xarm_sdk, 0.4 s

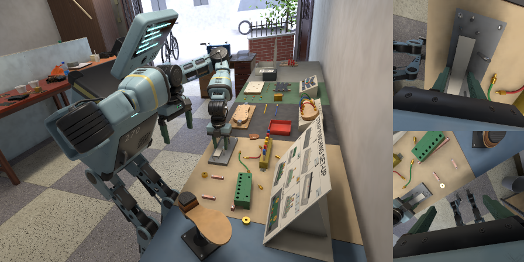R 383 -80 1045, 1 0 -100, -20 -98 0, 110. L 402 214 808, 1 1 -100, 99 13 1, 43. Base. Camera 834 -679 1443, -47 75 -47, 87 47 -12
right.set_servo_cartesian([382.6, -79.6, 1044.7, -179.8, -0.3, -11.3])
right.set_gripper_position(850)
left.set_servo_cartesian([401.6, 213.9, 807.6, 179.7, -0.3, 97.4])
left.set_gripper_position(329)
base.move(0.0, 0.0, 0.0)

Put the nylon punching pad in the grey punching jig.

right.set_servo_cartesian([391.5, -95.4, 1041.7, -179.8, -0.3, -11.3])
right.set_gripper_position(580)
left.set_servo_cartesian([402.2, 217.6, 820.6, 179.6, -0.3, 97.2])
left.set_gripper_position(331)
